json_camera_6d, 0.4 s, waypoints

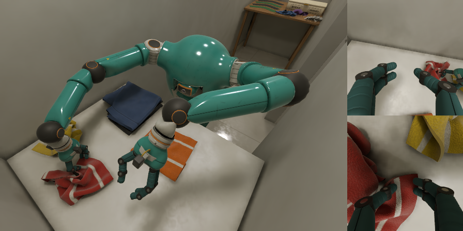R -407 203 695, -4 63 77, 9 -77 64, 33, tips 0 -26 145, 12 24 146, -12 24 146. L -117 185 421, -53 82 21, -79 -57 22, 36, tips 0 27 145, 12 -26 146, -12 -26 147. Base. Camera 1490, 2 -65 -76
{"right": {"position": [-0.407, 0.203, 0.695], "rotation": [-0.995, -0.093, 0.030, 0.091, -0.767, 0.635], "gripper": 0.033, "thumb": [0.000, -0.026, 0.145], "index": [0.012, 0.024, 0.146], "middle": [-0.012, 0.024, 0.146]}, "left": {"position": [-0.117, 0.185, 0.421], "rotation": [-0.302, 0.049, -0.952, -0.789, -0.573, 0.220], "gripper": 0.036, "thumb": [0.000, 0.027, 0.145], "index": [0.012, -0.026, 0.146], "middle": [-0.012, -0.026, 0.147]}, "base": [0.000, 0.000, 0.000]}

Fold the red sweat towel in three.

{"right": {"position": [-0.407, 0.205, 0.698], "rotation": [-0.995, -0.093, 0.030, 0.091, -0.767, 0.635], "gripper": 0.033, "thumb": [0.000, -0.026, 0.145], "index": [0.012, 0.025, 0.146], "middle": [-0.012, 0.024, 0.146]}, "left": {"position": [-0.117, 0.185, 0.421], "rotation": [-0.301, 0.049, -0.952, -0.789, -0.573, 0.220], "gripper": 0.035, "thumb": [0.000, 0.027, 0.145], "index": [0.012, -0.026, 0.146], "middle": [-0.012, -0.026, 0.147]}, "base": [0.000, 0.000, 0.000]}
